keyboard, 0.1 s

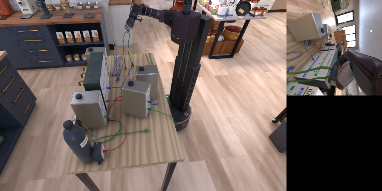R -137 544 1258, -58 80 -15, 11 -11 -99, 0, tips 14 26 91, 16 41 92, 5 38 53, -9 36 47, -18 35 43. Base. Camera 1830, 0 71 70, 100 0 0

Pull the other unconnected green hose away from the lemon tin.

> a1 r11 w4 q1 x1
